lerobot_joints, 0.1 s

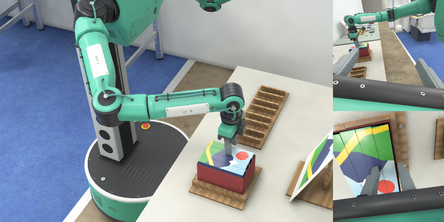R joints 70 48 -69 82 76 -94 28, 668 -368 133, 0 0 -100, -3 100 0, 36. L joints 18 37 4 120 -54 82 -62, 440 205 340, -10 -99 -7, -96 11 -27, 110. Torso joints 701. Base. Camera 1125 -1441 1338, -40 63 -67, 87 48 -8
{"right_j1.pos": 70.1, "right_j2.pos": 48.5, "right_j3.pos": -68.7, "right_j4.pos": 81.6, "right_j5.pos": 76.1, "right_j6.pos": -93.8, "right_j7.pos": 28.5, "right_grip.pos": 32, "left_j1.pos": 17.9, "left_j2.pos": 37.2, "left_j3.pos": 4.0, "left_j4.pos": 119.7, "left_j5.pos": -54.1, "left_j6.pos": 82.3, "left_j7.pos": -61.7, "left_grip.pos": 100, "t1.pos": 701.3, "forward.pos": 0.0, "left.pos": 0.0, "turn_left.pos": 0.0}

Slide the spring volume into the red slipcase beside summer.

{"right_j1.pos": 70.2, "right_j2.pos": 48.5, "right_j3.pos": -68.7, "right_j4.pos": 81.6, "right_j5.pos": 76.1, "right_j6.pos": -93.9, "right_j7.pos": 28.5, "right_grip.pos": 32, "left_j1.pos": 18.0, "left_j2.pos": 37.2, "left_j3.pos": 4.0, "left_j4.pos": 119.6, "left_j5.pos": -54.1, "left_j6.pos": 82.3, "left_j7.pos": -61.7, "left_grip.pos": 100, "t1.pos": 701.3, "forward.pos": 0.0, "left.pos": 0.0, "turn_left.pos": 0.0}
